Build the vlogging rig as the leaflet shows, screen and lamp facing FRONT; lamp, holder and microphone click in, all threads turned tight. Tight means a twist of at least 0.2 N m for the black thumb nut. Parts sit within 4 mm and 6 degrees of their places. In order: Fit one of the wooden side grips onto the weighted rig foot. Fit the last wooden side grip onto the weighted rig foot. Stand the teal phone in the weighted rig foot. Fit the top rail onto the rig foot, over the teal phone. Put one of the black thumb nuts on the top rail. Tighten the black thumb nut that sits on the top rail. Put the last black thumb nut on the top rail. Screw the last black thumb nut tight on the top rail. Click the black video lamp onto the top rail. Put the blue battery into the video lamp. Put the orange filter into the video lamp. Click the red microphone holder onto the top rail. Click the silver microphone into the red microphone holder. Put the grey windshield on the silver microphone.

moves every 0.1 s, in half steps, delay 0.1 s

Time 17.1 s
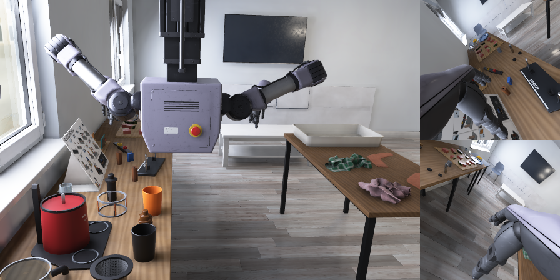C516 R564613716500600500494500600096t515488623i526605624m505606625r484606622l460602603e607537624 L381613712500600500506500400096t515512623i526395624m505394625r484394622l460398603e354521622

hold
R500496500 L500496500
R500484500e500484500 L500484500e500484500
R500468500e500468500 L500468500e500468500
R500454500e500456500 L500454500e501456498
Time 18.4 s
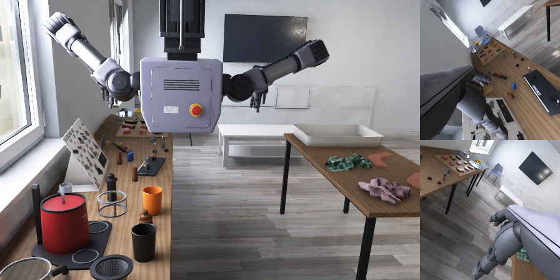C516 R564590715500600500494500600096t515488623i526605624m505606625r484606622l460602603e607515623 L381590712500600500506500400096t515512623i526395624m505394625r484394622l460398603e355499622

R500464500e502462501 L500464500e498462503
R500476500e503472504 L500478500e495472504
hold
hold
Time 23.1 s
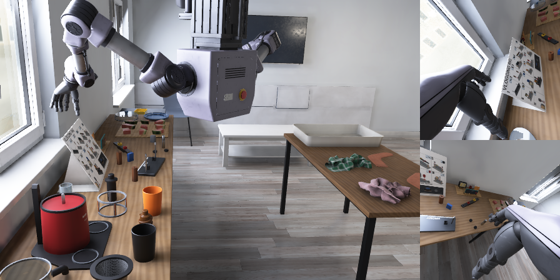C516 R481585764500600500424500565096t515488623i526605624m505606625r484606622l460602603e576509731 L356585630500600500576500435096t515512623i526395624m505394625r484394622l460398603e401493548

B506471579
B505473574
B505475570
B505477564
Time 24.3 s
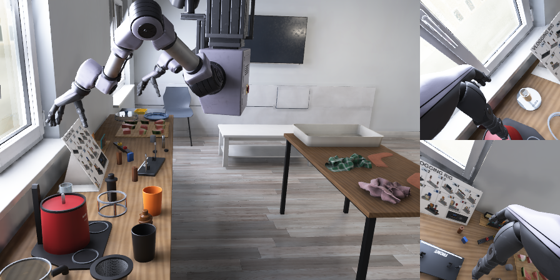C516 R420585756500600500402500521096t515488623i526605624m505606625r484606622l460602603e520509773 L375585579500600500598500479096t515512623i526395624m505394625r484394622l460398603e453493529

hold
hold
hold
hold
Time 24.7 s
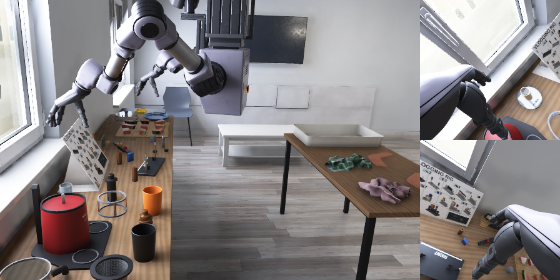C516 R419585756500600500402500520096t515488623i526605624m505606625r484606622l460602603e519509773 L375585578500600500598500480096t515512623i526395624m505394625r484394622l460398603e454493529

hold
R501500503
R502502510501502503500
R503504515503502504500
R503508520503502504500
R504510527504504505500
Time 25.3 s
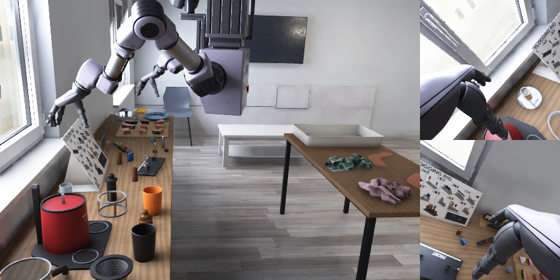C516 R419586758498600501402498521096t515488623i526605624m505606625r484606622l460602603e521515775 L375585578500600500598500480096t515512623i526395624m505394625r484394622l460398603e455493529

R507512531505506507500
R507516533505506507500
R509522534505508507500
R509526534503510506500
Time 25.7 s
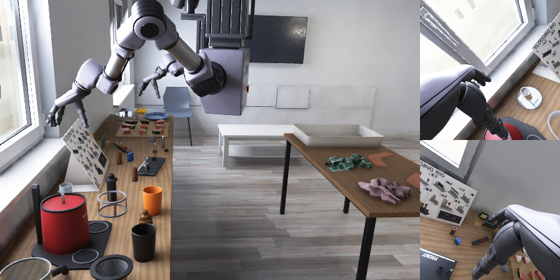C516 R421589765494600504403493525096t515488623i526605624m505606625r484606622l460602603e528533779 L375585578500600500598500480096t515512623i526395624m505394625r484394622l460398603e455493529

R511532531504510505500
R511536531504512505500
R512542524503512504500e513628484
R511546517501512503500e507632474
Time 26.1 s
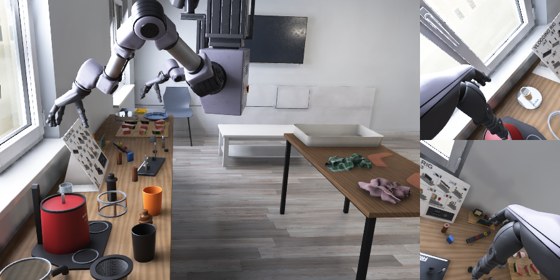C516 R422595771491599507406489531096t515488623i526605624m505606625r484606622l460602603e531551779 L375585578500600500598500480096t515512623i526395624m505394625r484394622l460398603e455493529

R512548511500514500500
R512548502501514498500
R512552495499514497500
R509550487496512495500
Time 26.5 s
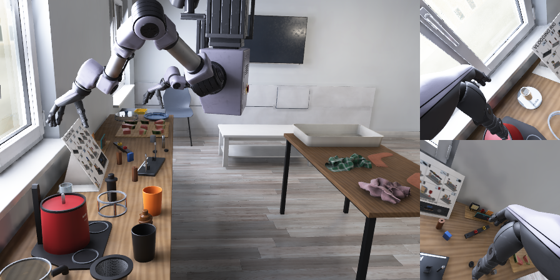C516 R425606773491599508410488541096t515488623i526605624m505606625r484606622l460602603e531583769 L375585578500600500598500480096t515512623i526395624m505394625r484394622l460398603e454493529

R507548481494510495500
R506544476495510493500
R504538475495508493500
R502534474494508495500
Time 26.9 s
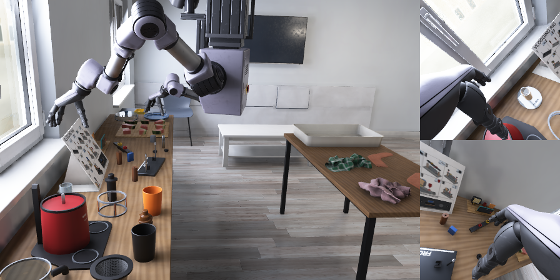C516 R427616769496600504413494549096t515488623i526605624m505606625r484606622l460602603e526602756 L375585578500600500598500480096t515512623i526395624m505394625r484394622l460398603e454493529

R503528477496506495500
R502522479496504495500
R502516483496502495500
R501508489
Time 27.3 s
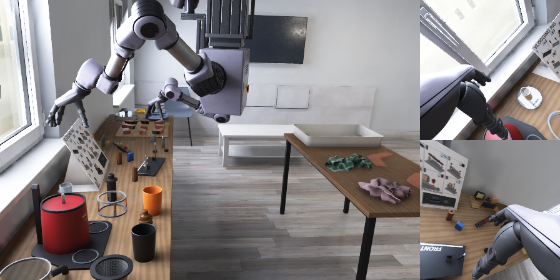C516 R427621764499600501414498552096t515488623i526605624m505606625r484606622l460602603e523609749 L375585578500600500598500480096t515512623i526395624m505394625r484394622l460398603e454493529

hold
R498500499
hold
hold
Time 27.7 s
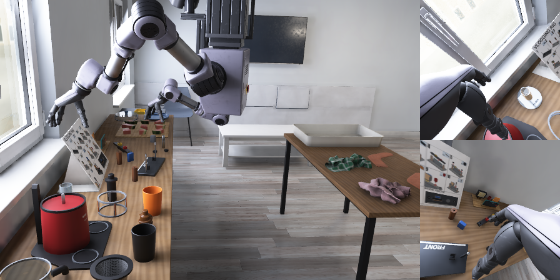C516 R427622763500600500415500552096t515488623i526605624m505606625r484606622l460602603e522611747 L375585578500600500598500480096t515512623i526395624m505394625r484394622l460398603e454493529

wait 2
Rr501487501l501497502
Rr503461494l505476506
Rr505439468l512445493
Rr504448450l512440464
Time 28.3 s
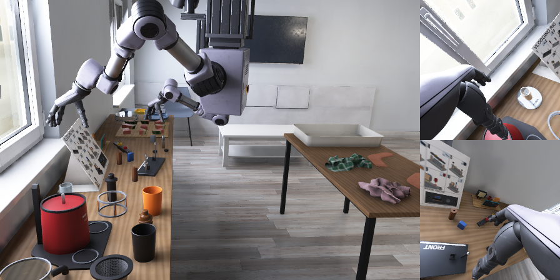C516 R427622763500600500415500552096t515488623i526605624m505606625r486579620l463587609e522611747 L375585578500600500598500480096t515512623i526395624m505394625r484394622l460398603e454493529

Rr501474452l507462452
Rl502488466
Rl500500487
Rt500501500i500499500m500499500l500501495
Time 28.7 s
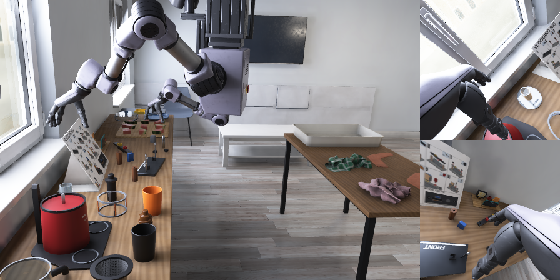C516 R427622763500600500415500552096t515488623i526605624m505606625r489540569l473537564e522611747 L375585578500600500598500480096t515512623i526395624m505394625r484394622l460398603e454493529

R486508497500502500500t500504501i500496501m500496500r500500499
R466520491500504500500t500507501i499493501m500492500
R443534484500506500500t500509501i499491501m500490500
R425546479500508500500t500510501i499490500m500489500
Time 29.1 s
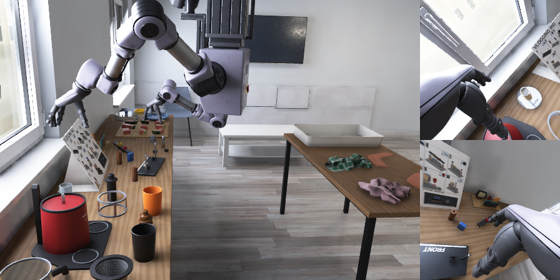C516 R423625762500600500416500554092t515493624i525600626m505601625r489540566l473537560e512617736 L375585578500600500598500480096t515512623i526395624m505394625r484394622l460398603e454493529

R412552474500508500500t500511500i499490500m500489500
R408554472501510498500t500511500i499490500m500489500
R410554473503510499500t500511500i499490500m500489500
R410554473502508501500t500511500i499489500m500489500
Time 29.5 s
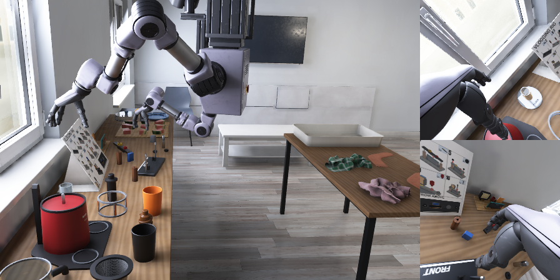C516 R407634757501600499419501558069t515505624i524588626m505589625r489540566l473537560e496621720 L375585578500600500598500480096t515512623i526395624m505394625r484394622l460398603e454493529

R409556475502508501500t500509500i500496500m500495500
R406556476502510501500t500503500i500496500m500495500
R417558477502510501500t500503500i500497500
R429564481501508503500t500507499i500494499m500495499r500500499
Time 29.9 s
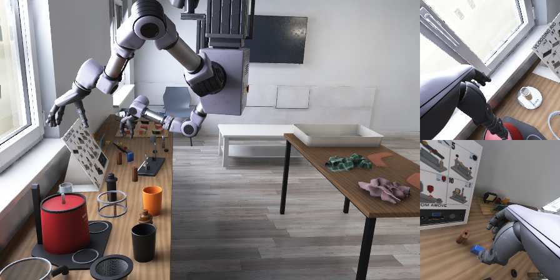C516 R386647751501600500423501564049t515515625i523579626m505578625r489540566l473537560e476616706 L375585578500600500598500480096t515512623i526395624m505394625r484394622l460398603e454493529

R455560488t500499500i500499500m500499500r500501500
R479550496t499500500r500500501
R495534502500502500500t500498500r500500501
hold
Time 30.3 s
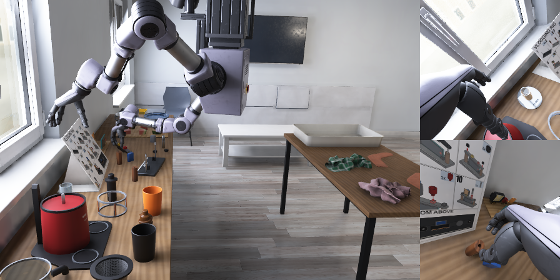C516 R377659749501600500425501566045t515517624i523577626m505576625r489540566l473537560e472613704 L375585578500600500598500480096t515512623i526395624m505394625r484394622l460398603e454493529

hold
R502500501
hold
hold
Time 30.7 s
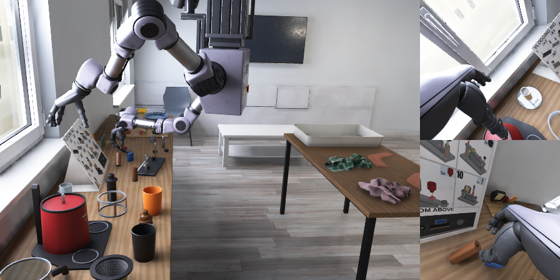C516 R377659749501600500425501566045t515517624i523577626m505577625r489540567l473537560e472613704 L375585578500600500598500480096t515512623i526395624m505394625r484394622l460398603e454493529

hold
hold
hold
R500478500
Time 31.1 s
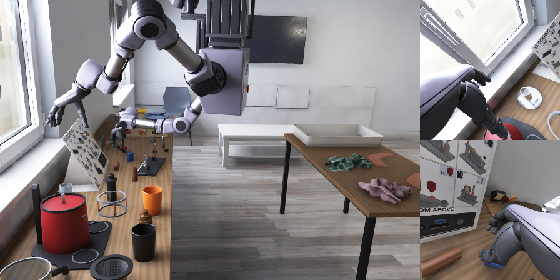C516 R377659749501600500425501566045t515517624i523577626m505577625r489540567l473537560e472613704 L375585578500600500598500480096t515512623i526395624m505394625r484394622l460398603e454493529

R500454500
R500426500
R500408500
R500396500
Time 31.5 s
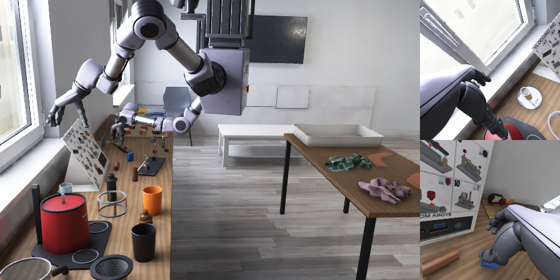C516 R378651749500600500425500566045t515517624i523577626m505577625r489540567l473537560e471613704 L375585578500600500598500480096t515512623i526395624m505394625r484394622l460398603e454493529

R500398500
R500400500
R499410502
R499428502
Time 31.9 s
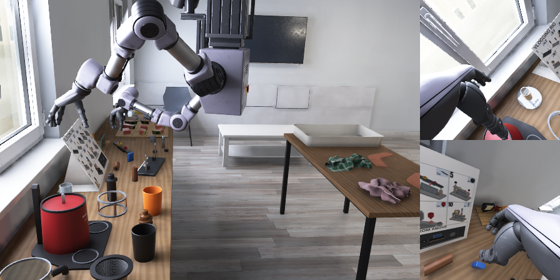C516 R378630749500600500425500566045t515517624i523577626m505577625r489540567l473537560e467609705 L375585578500600500598500480096t515512623i526395624m505394625r484394622l460398603e454493529

R500450500
R501476498
hold
hold
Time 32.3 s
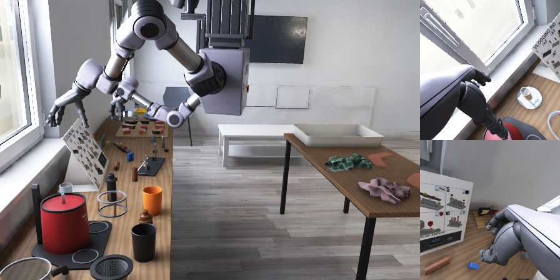C516 R378618749500600500425500566045t515517624i523577626m505577625r489540567l473537560e463606706 L375585578500600500598500480096t515512623i526395624m505394625r484394622l460398603e454493529

hold
B500501500
R500500500 B498509500
B493523500
B489539500
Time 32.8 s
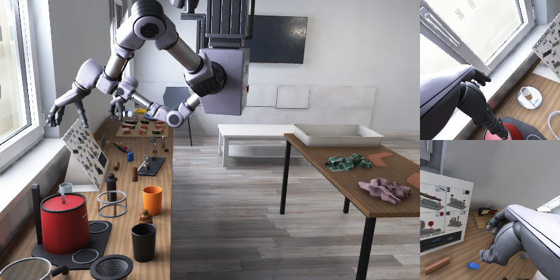C516 R378618747501600500425500566045t515517624i523577626m505577625r489540567l473537560e463606702 L375585576500600500598500480096t515512623i526395624m505394625r484394622l460398603e455493525

B487549500
B486551500
B487546500
B490535499
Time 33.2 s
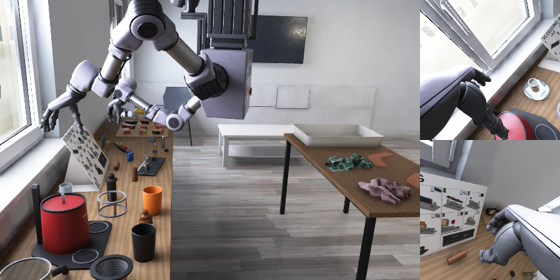C516 R379618726501600500425501566045t515517624i523577626m505577625r489540567l473537560e465606681 L377585555500600500598500480096t515512623i526395624m505394625r484394622l460398603e456493504

B495519499
hold
hold
hold
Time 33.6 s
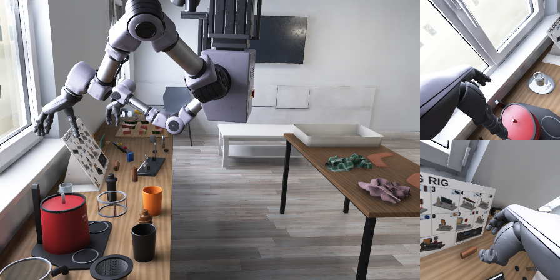C516 R380618718501600500425501566045t515517624i523577626m505577625r489540567l473537560e465606676 L377585547500600500598500480096t515512623i526395624m505394625r484394622l460398603e456493498

hold
hold
R500500500500498500500
R501504498505488498500
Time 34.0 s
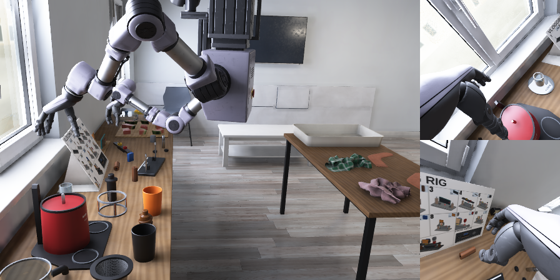C516 R380618719501600500425501566045t515517624i523577626m505577625r489540567l473537560e465606676 L377585548500600500598500480096t515512623i526395624m505394625r484394622l460398603e456493499

R503508495513476496500
R503514490520462492500
R503516490524454492500
R505516491529448492500
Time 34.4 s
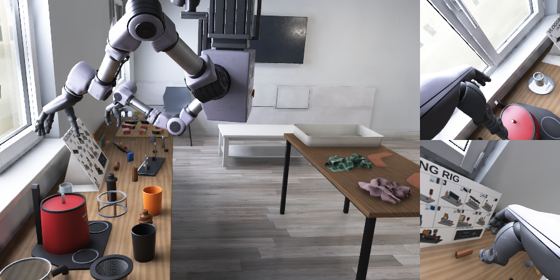C516 R380620718503599511413498549045t515517624i523577626m505577625r489540567l473537560e467607675 L377585548500600500598500480096t515512623i526395624m505394625r484394622l460398603e456493499

R505516491531448492500
R504514493536448492500
R503512495536448492500
R503512495538448493500
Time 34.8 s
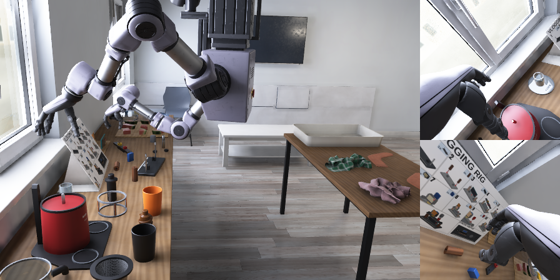C516 R381623718500593538400496509045t515517624i523577626m505577625r489540567l473537560e472612672 L377585548500600500598500480096t515512623i526395624m505394625r484394622l460398603e456493499

R503516495535452493500
R502550496524468497500
R500584500512484499500
R503606499504494500500
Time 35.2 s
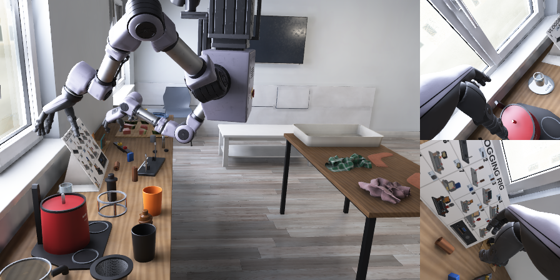C516 R381633717491584553401500483045t515517624i523577626m505577625r489540567l473537560e479617670 L377585548500600500598500480096t515512623i526395624m505394625r484394622l460398603e456493499

R500608500
R500608500
R500604500500500500500
R501602498
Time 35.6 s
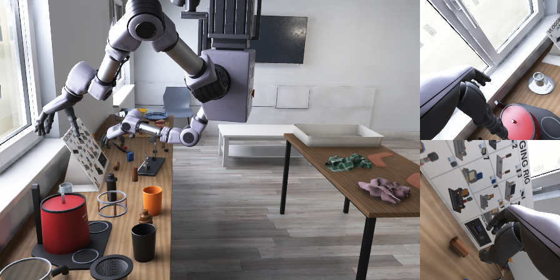C516 R381655717491584554401500483045t515517624i523577626m505577625r489540567l473537560e483619669 L377585548500600500598500480096t515512623i526395624m505394625r484394622l460398603e456493499

R500590500
R500570500
R502548501
R500524500
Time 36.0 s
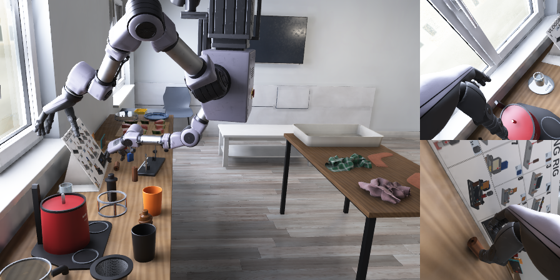C516 R381670717491584554401500483045t515517624i523577626m505577625r489540567l473537560e483619670 L377585548500600500598500480096t515512623i526395624m505394625r484394622l460398603e456493499

R500508500
hold
R500500500
R500502500
R498514508
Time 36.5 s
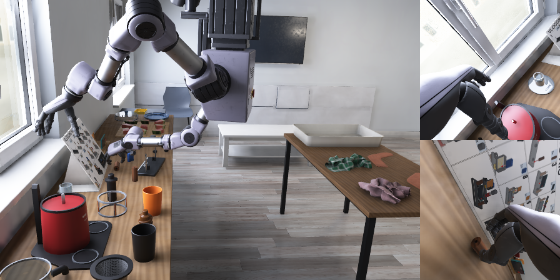C516 R381672717491584554402500483045t515517624i523577626m505577625r489540567l473537560e483619670 L377585548500600500598500480096t515512623i526395624m505394625r484394622l460398603e456493499

R497526514500502500500
R496532521
R496534521
R497532519
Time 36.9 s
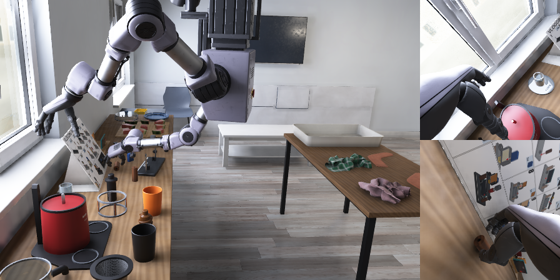C516 R380677721491584554401500484045t515517624i523577626m505577625r489540567l473537560e480617673 L377585548500600500598500480096t515512623i526395624m505394625r484394622l460398603e456493499

R498526517
hold
R500504504
hold
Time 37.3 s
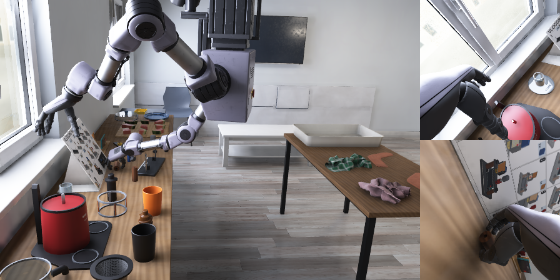C516 R380681723491584554401500484045t515517624i523577626m505577625r489540567l473537560e479616674 L377585548500600500598500480096t515512623i526395624m505394625r484394622l460398603e456493499

hold
Rt500502500i500498500m500498500
Rt500505500i499494500m500495500
Rm500495500
Rt500504500i499494500m500495500
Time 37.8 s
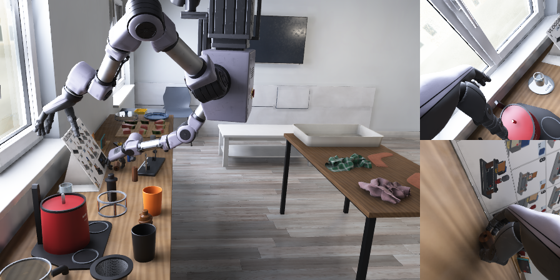C516 R380681723491584554401500484037t515521624i523573626m505573625r489540567l473537560e479616674 L377585548500600500598500480096t515512623i526395624m505394625r484394622l460398603e456493499

Rt500504500i499494500m500495500
Ri499494500m500495500
Rt500503500i499493500m500495500
Rt500504500i499493499m500495500
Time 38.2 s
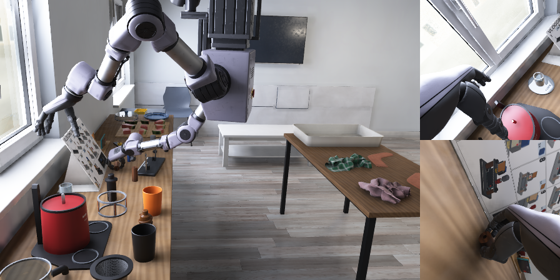C516 R380681723491584554401500484028t515524624i522566626m505567625r489540567l473537560e479616674 L377585548500600500598500480096t515512623i526395624m505394625r484394622l460398603e456493499

Rt500499500i500499499m500495500
Rm500495500
Rt501514497i499492498m500495498r500500498l500500499
Rt502529492i499485496m500490495r500500497l500500497
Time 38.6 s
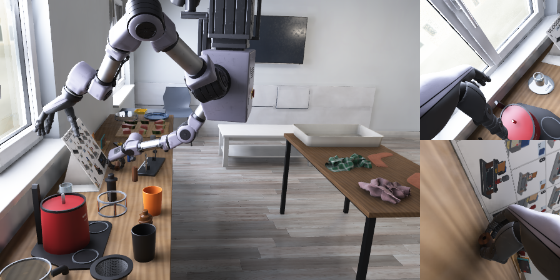C516 R380681723491584554401500484027t515522625i522565625m505563626r489540567l473537559e479616674 L377585548500600500598500480096t515512623i526395624m505394625r484394622l460398603e456493499

R500498500t503530491i499485496m500490495
R500482500t503526492r500500497
R500466500i499485495r500500497l500500498
R500452500t503526492l500500498
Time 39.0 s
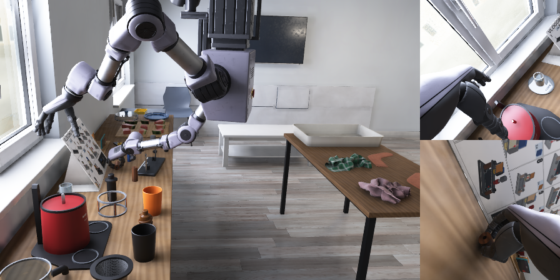C516 R380679723491584554401500484023t514525624i522564626m505563625r489540563l473537557e479617674 L377585548500600500598500480096t515512623i526395624m505394625r484394622l460398603e456493499

R500450500r500500497l500500498
R500454500l500500498
R500464500r500501497l500501498
R500480500
